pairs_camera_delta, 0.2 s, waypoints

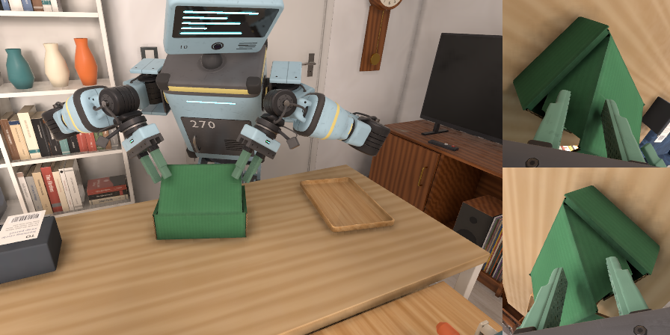R -228 21 785, 45 88 12, -67 25 70, 42. L -24 21 800, -46 89 6, -59 -25 -77, 34. Base. Camera 494, 2 -90 -43

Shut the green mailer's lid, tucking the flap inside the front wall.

R: position x=+2 y=-32 z=-15 rotation rx=-1.7 ry=-4.3 rz=+0.7 grip=+8 | L: position x=+0 y=+1 z=+0 rotation rx=+0.2 ry=+0.0 rz=-0.1 grip=-1 | base forward=+0 left=+0 turn_left=+0.0
